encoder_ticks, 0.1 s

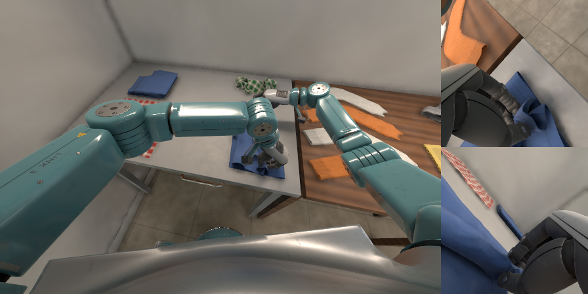R joints 51 31 -25 58 105 -64 -87, 632 -214 854, 33 44 -84, 26 81 53, 6, tips 15 36 123, 20 56 126, 5 58 125. L joints 84 -9 -92 83 75 -63 -16, 364 -175 850, 15 17 -97, 26 94 21, 4, tips 16 -39 123, 21 -59 124, 4 -57 126. Torso joints 262. Base. Head -6 57. Camera 156 -7 1303, 54 -5 -84, -10 -100 0
2631,2395,1760,2704,3244,1320,1062,6,15,36,123,20,56,126,5,58,125,2998,1943,1000,2990,2907,1330,1868,4,16,-39,123,21,-59,124,4,-57,126,262,0,0,2048,1984,2699

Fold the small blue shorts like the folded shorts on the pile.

2631,2397,1761,2706,3244,1318,1064,35,15,20,124,22,74,125,4,74,124,2999,1939,1001,2987,2907,1329,1869,36,15,-20,124,22,-73,125,4,-72,125,262,0,0,2048,1985,2699
